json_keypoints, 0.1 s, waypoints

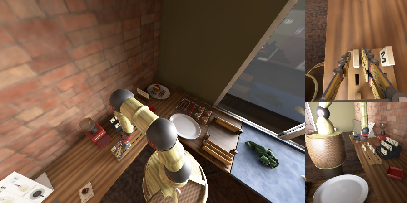R 396 246 61, -12 58 -81, 98 21 0, 29. Base. Camera 41 147 1044, 52 -39 -76, -60 -80 0
{"arm": {"points": [410.7, 176.2, 158.2, 372.2, 240.5, 61.3, 420.0, 250.8, 61.5]}, "base": [0.0, 0.0, 0.000]}

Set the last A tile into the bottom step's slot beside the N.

{"arm": {"points": [411.3, 176.1, 157.5, 385.9, 243.9, 61.3, 405.4, 248.3, 61.4]}, "base": [0.6, -0.3, 0.000]}
